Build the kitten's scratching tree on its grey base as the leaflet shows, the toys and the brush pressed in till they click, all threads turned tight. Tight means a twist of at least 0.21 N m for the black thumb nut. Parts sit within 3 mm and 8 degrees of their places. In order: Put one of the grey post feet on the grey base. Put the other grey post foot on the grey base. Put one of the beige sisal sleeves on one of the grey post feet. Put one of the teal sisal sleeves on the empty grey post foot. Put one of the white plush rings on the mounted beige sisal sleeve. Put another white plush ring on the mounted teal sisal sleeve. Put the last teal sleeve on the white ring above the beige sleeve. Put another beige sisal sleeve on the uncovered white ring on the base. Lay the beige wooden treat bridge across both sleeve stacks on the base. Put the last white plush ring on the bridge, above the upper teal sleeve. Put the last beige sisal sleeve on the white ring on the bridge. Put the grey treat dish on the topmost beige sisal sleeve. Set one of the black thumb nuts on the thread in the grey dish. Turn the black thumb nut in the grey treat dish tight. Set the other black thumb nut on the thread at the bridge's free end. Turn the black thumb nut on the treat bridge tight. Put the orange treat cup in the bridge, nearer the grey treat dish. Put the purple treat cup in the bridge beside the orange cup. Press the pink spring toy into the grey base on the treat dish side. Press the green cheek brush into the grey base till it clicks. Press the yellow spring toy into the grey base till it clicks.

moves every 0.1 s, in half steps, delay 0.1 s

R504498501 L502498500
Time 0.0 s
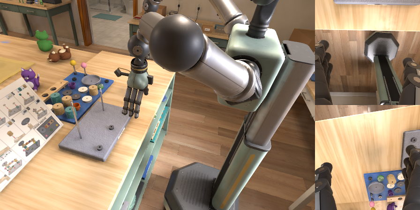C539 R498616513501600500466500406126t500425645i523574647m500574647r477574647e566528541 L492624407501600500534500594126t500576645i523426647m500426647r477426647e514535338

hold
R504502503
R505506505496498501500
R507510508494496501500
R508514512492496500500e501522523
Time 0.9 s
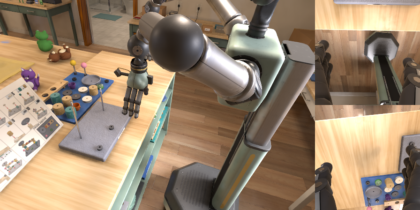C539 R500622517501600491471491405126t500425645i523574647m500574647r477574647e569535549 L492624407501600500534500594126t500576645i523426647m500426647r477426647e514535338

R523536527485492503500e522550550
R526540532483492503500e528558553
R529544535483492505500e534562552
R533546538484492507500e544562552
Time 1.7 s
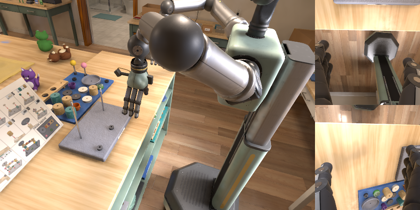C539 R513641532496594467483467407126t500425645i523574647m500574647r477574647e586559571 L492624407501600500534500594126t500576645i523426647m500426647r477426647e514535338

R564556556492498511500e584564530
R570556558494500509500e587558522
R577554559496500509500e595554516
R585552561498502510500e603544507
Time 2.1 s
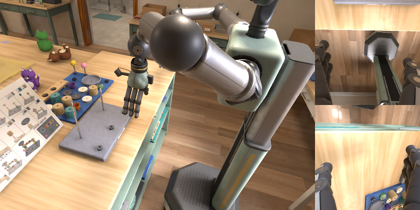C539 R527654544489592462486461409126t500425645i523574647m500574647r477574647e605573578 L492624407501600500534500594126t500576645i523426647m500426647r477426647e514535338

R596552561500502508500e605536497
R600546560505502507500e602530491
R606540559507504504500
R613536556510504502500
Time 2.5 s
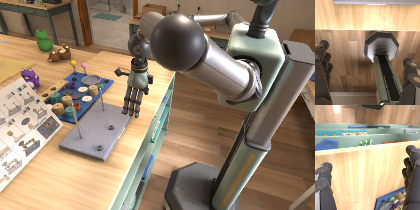C539 R548665558483591463487461409126t500425645i523574647m500574647r477574647e629582578 L492624407501600500534500594126t500576645i523426647m500426647r477426647e514535338

R618530553512502501500e601502468
R618522551515502499500e593490464
R623516548517502497500e591480458
R622510544517500495500e581480454
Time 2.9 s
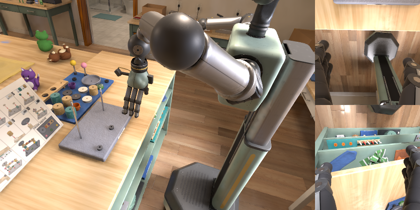C539 R573671570482594472486469406126t500425645i523574647m500574647r477574647e651583571 L492624407501600500534500594126t500576645i523426647m500426647r477426647e514535338

R618502539516500493500e569470455
R613496534516500491500
R606488530516498491500
R601486525516498491500
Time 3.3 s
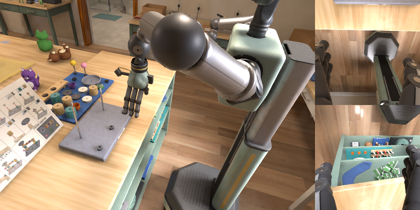C539 R598671578486598483485481403126t500425645i523574647m500574647r477574647e668577561 L492624407501600500534500594126t500576645i523426647m500426647r477426647e514535338

R594482522515498489500e539464459
R583480515513498488500e528460465
R573480513512498490500
R563480511510498492500
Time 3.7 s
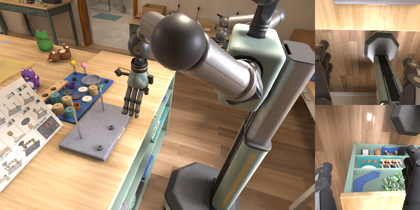C539 R618668583494600493486493401126t500425645i523574647m500574647r477574647e677569551 L492624407501600500534500594126t500576645i523426647m500426647r477426647e514535338

R554482507508498493500
R542486505506498493500
R532488505505498495500
R518490502505500497500
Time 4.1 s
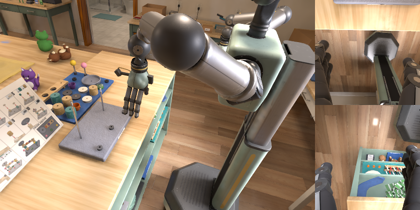C539 R628664586499600499487499401126t500425645i523574647m500574647r477574647e682565545 L492624407501600500534500594126t500576645i523426647m500426647r477426647e514535338

R509494498
hold
hold
hold
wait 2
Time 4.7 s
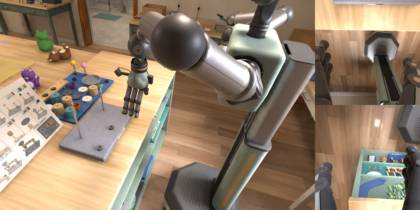C539 R630664586500600500487500401126t500425645i523574647m500574647r477574647e682564543 L492624407501600500534500594126t500576645i523426647m500426647r477426647e514535339

R503498496
hold
hold
Re495494503
Re491476502
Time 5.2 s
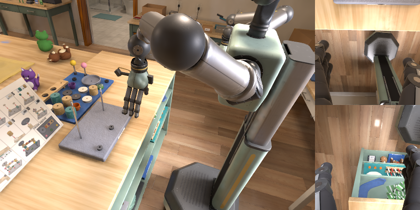C539 R630664586500600500487500401126t500425645i523574647m500574647r477574647e683564543 L492624407501600500534500594126t500576645i523426647m500426647r477426647e514535338

Re483458505
Re476450505
R501496496500500500500e472446506
R501498496e472446504
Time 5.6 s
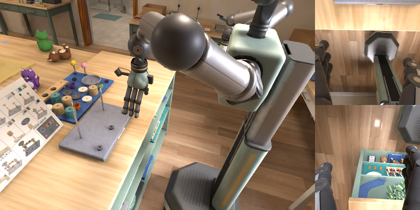C539 R630663586500600500487500401126t500425645i523574647m500574647r477574647e679556544 L492624407501600500534500594126t500576645i523426647m500426647r477426647e514535339

Re470450506
Re468454506
Re464454507
Re462456506
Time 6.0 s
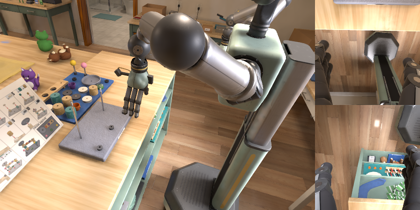C539 R630664586500600500487500401126t500425645i523574647m500574647r477574647e673545545 L492624407501600500534500594126t500576645i523426647m500426647r477426647e514535339

Re458456505
Re458460507
Re456462507
Re451462508
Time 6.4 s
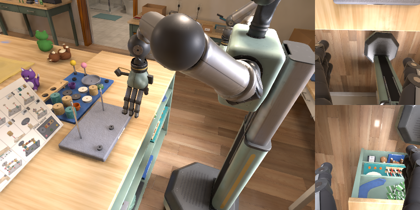C539 R630663586500600500487500401126t500425645i523574647m500574647r477574647e664536547 L492624407501600500534500594126t500576645i523426647m500426647r477426647e514535338

Re447466509
Re447468509
Re447472509
Re445476509
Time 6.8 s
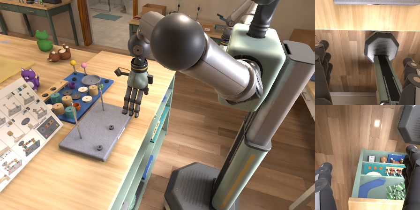C539 R630663586500600500487500401126t500425645i523574647m500574647r477574647e653528549 L492624407501600500534500594126t500576645i523426647m500426647r477426647e514535338

Re451482508
hold
hold
hold
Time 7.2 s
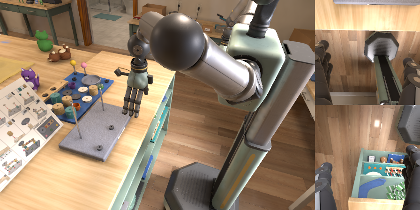C539 R630663586500600500487500401126t500425645i523574647m500574647r477574647e643524550 L492624407501600500534500594126t500576645i523426647m500426647r477426647e514535338

hold
B500500502
B500498507
B500496513
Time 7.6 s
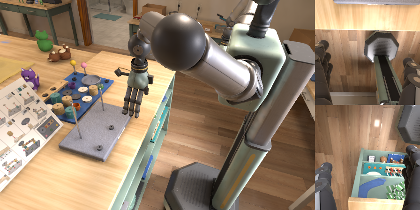C539 R629663586500600500487500401126t500425645i523574647m500574647r477574647e644524550 L492624406501600500533500594126t500576645i523426647m500426647r477426647e514535338

B499495520
R502500498 B499493527
B499491533
B499490539
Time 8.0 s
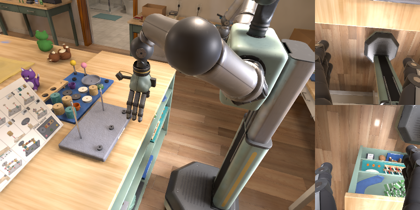C539 R620663589500600500494500400126t500425645i523574647m500574647r477574647e638524554 L495624401501600500527500596126t500576645i523426647m500426647r477426647e521535335

B499488546
B499487550
L502500498 B499485557
B499484562
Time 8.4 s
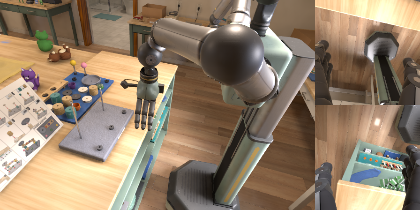C539 R600663594500600500508500400126t500425645i523574647m500574647r477574647e623524561 L503624390501600500513500599126t500576645i523426647m500426647r477426647e536535328

B499482567
B499481571
B498481573
B498480576
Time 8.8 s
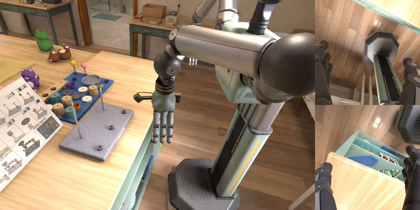C539 R570663595500600500528500404126t500425645i523574647m500574647r477574647e600524568 L516624376501600500493500600126t500576645i523426647m500426647r477426647e560535323

B499479581
B499479581
B499478584
B499477585
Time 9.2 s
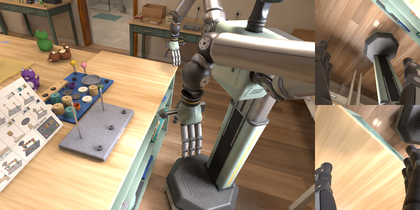C539 R535663589500600500550500414126t500425645i523574647m500574647r477574647e571524570 L535624363501600500469500595126t500576645i523426647m500426647r477426647e591535322

B499478585
B499478586
B499478584
B499478584
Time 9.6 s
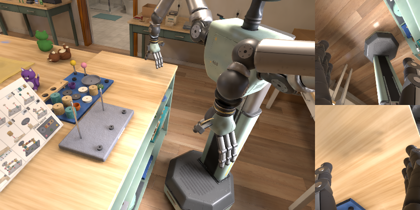C539 R500663574500600500571500429126t500425645i523574647m500574647r477574647e540524564 L558624355501600500446500584126t500576645i523426647m500426647r477426647e622535329

B498478582
B498479579
B499480577
B499481574
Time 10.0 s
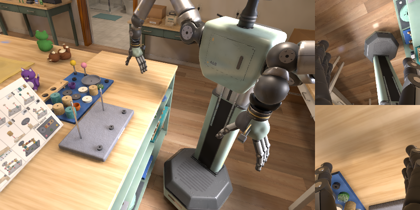C539 R472663551500600500586500449126t500425645i523574647m500574647r477574647e513524552 L581624354501600501427500568126t500576645i523426647m500426647r477426647e650535344

B499482569
B499482567
B499484560
B499485557
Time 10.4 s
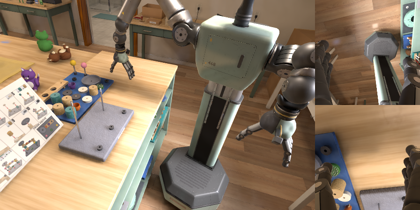C539 R453663527500600500595500467126t500425645i523574647m500574647r477574647e492524535 L600624356500600501414500552126t500576645i523426647m500426647r477426647e670535362

B499487551
B499488546
B499490540
B499491534
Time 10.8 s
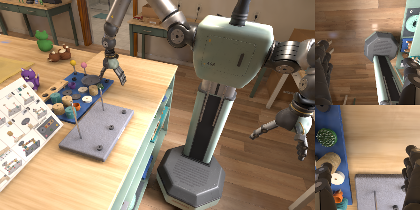C539 R442663508500600500598500482126t500425645i523574647m500574647r477574647e480524521 L614624361500600501408500538126t500576645i523426647m500426647r477426647e682535378

B499493527
B499495520
B500496514
B500498507
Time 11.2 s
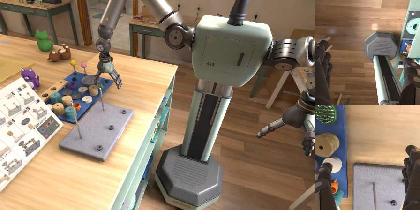C539 R438663497500600500599500489126t500425645i523574647m500574647r477574647e474524512 L620624364500600501405500531126t500576645i523426647m500426647r477426647e688535387

hold
hold
hold
R502500502 L504500503
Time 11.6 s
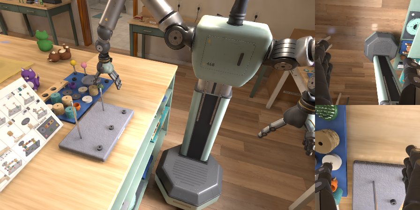C539 R438663496500600500600500490126t500425645i523574647m500574647r477574647e473524511 L621624364500600501405500531126t500576645i523426647m500426647r477426647e689535388

R502510502e500512500 L502510502e498512500
R502526500e500528498 L502526500e498528500
R502536500e500538498 L502538500e498538500
R502532500e500536500 L502534500e500536500
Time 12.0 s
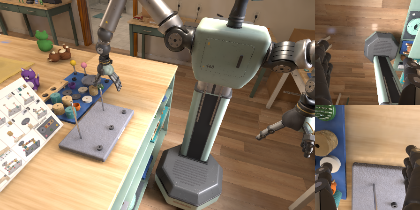C539 R438668496500600500600500490126t500425645i523574647m500574647r477574647e473527511 L621628364500600501405500531126t500576645i523426647m500426647r477426647e689538388

R502522500e500524500 L502522502e500526500
hold
R504498503 L504500503
hold
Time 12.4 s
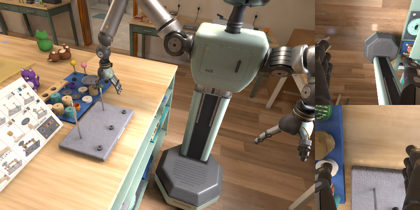C539 R438671496500600500600500490126t500425645i523574647m500574647r477574647e473532511 L621632364500600501405500531126t500576645i523426647m500426647r477426647e689543388

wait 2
Ri500502499r500502499
Ri500509496r500509496
Ri500514493r500514493
Ri500522487r500522487
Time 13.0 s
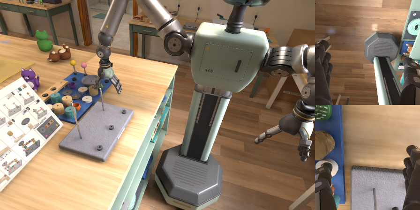C539 R438671496500600500600500490126t500425645i523576646m500574647r477576646e473532511 L621633364500600501405500531126t500576645i523426647m500426647r477426647e689543388

hold
Ri500513491r500513491
Ri500508494r500508494
Ri500506495r500506495
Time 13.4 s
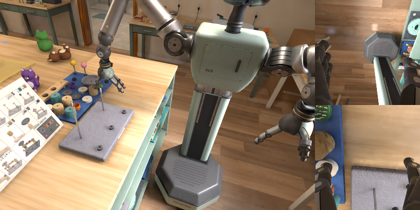C539 R438671496500600500600500490126t500424645i523597634m500574647r477597634e473532511 L621633364500600501405500531126t500576645i523426647m500426647r477426647e689543388

hold
R489494502t500503500m500497500
R465484501t500507500m500494500
R441476500t500509500m500491500
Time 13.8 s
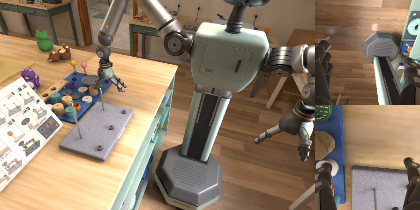C539 R437671496500600500600500490126t500425645i523602629m500573647r477602629e473532511 L621633364500600501405500531126t500576645i523426647m500426647r477426647e689543388

R418478501t500511500m500490500
R405484505500498500500t500510500m500489500
R398490509500496500500t500508500m500489500
R399496512t500506499m500489499
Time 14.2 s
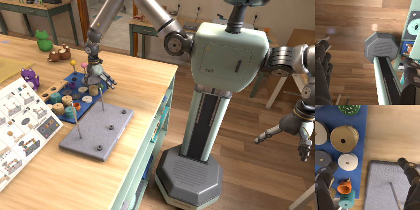C539 R420667496500600500600500491107t500437646i523603629m500561647r477603629e469535509 L621633364500600501405500531126t500576645i523426647m500426647r477426647e689543388

R401500512500498500500t500506499m500489499
R399502514500496500500t500506500m500489500
R401504514t500507500m500489500
R401506512500498500500t500508500m500494500
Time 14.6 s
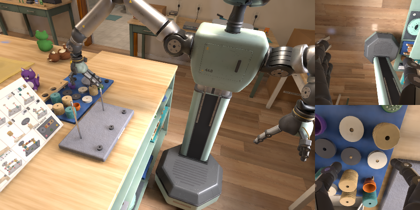C539 R398667499501600500600499493087t500444645i523603629m500548646r477603629e460546505 L621633364500600501405500531126t500576645i523426647m500426647r477426647e689543388

R403510512500498500500t500509500m500495500
R412514512500498502500t500509499m500498500
R432520510t500505500m500499500
R457516509t500505500i500498502m500487499r500498502
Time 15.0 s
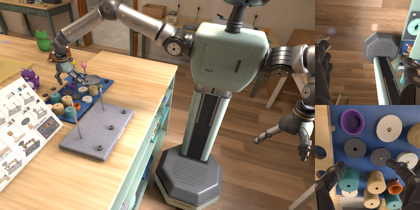C539 R377670501503600500600497495071t500452645i523603629m500541646r477603629e451563499 L621633364500600501405500531126t500576645i523426647m500426647r477426647e689543388

R482506506t500498500i500500501m500499500r500500501
Rt500501500
Rt500504500
Rt500504500m500503500
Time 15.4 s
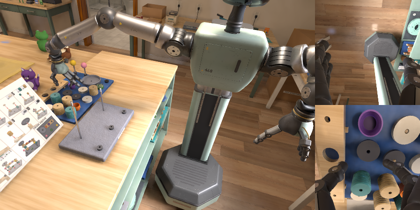C539 R371672502502600500600498495065t500454645i523603629m500537646r477603629e448571497 L621633364500600501405500531126t500576645i523426647m500426647r477426647e689543388

Ri500501499r500501499
R504502501r500502498
R506520501i500502498
R510540502
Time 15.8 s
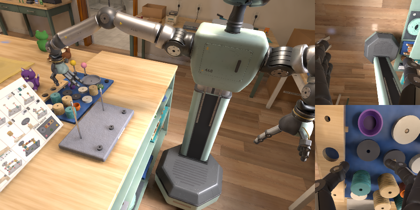C539 R371673502501600500600499495064t500457645i523601631m500539646r477601631e448570497 L621633364500600501405500531126t500576645i523426647m500426647r477426647e689543388

R509550504500498500500
R508552502
R504544503
R504532503
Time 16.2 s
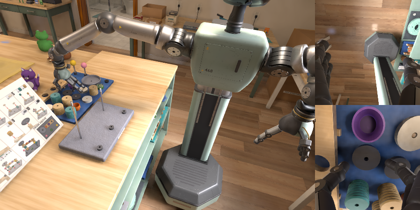C539 R372683502502600500600498496064t500458645i523601631m500539646r477601631e447577497 L621633364500600501405500531126t500576645i523426647m500426647r477426647e689543388

R504514501
hold
R506508501
Rm500502501
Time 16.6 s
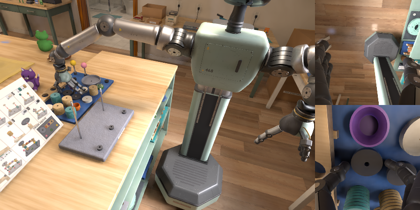C539 R372686502500600500600500496063t500458645i523601631m500539646r477601631e447580497 L621633364500600501405500531126t500576645i523426647m500426647r477426647e689543388

Rt500501500i500502498m500499501r500502498
Rt500505500m500495500
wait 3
R508508502498500498500t500505500m500495500
hold
hold
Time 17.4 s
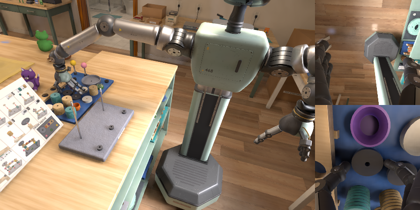C539 R372686502500600500600500496060t500459645i523600631m500537646r477600631e447580497 L621633364500600501405500531126t500576645i523426647m500426647r477426647e689543388

hold
Rm500495500
hold
Rt500501500
Rm500496501
Rm500496501
Rt500500501m500496501
Rm500495500
hold
Rm500495500
